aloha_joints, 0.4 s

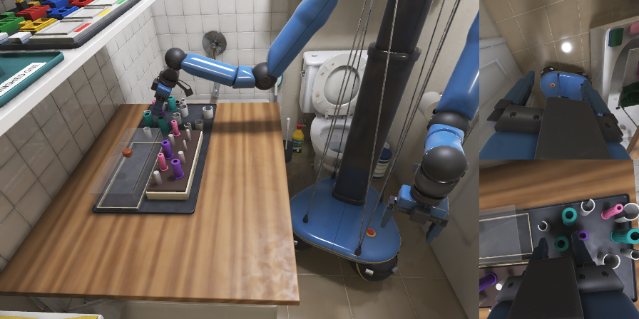R joints 63 28 83 0 -81 0, 364 -768 110, 23 -44 -87, -89 -46 0, 48. L joints -9 15 98 0 -113 9, 510 150 55, 0 0 -100, 0 -100 0, 94. Torso joints 668. Camera 1078 -10 683, -66 -37 -66, -46 89 -4
[-0.152, 0.257, 1.708, 0.000, -1.965, 0.152, 1.00, 1.097, 0.480, 1.449, 0.002, -1.413, 0.001, 0.51, 0.668]

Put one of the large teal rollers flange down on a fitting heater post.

[-0.152, 0.257, 1.708, 0.000, -1.965, 0.152, 1.00, 1.096, 0.474, 1.437, -0.001, -1.391, 0.004, 0.51, 0.668]
